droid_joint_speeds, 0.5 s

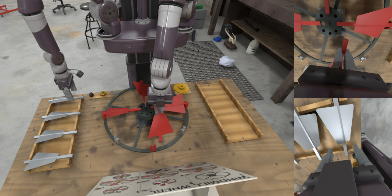R joints 60 30 47 103 -18 0 49, 199 -428 83, 0 0 -100, -100 1 0, 68. L joints -27 44 22 86 -1 28 18, 442 -2 139, 0 1 -100, 16 99 1, 11. Torso joints 875. Base. Camera 876 -111 672, -70 9 -71, 15 99 -2

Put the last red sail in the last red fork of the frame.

[0.00, 0.00, 0.00, 0.00, 0.00, 0.00, 0.00, 0.28, -0.18, 0.18, -0.01, -0.16, -0.01, -0.01, 0.44, 1.00, 0.000, 0.000, 0.000, 0.000]
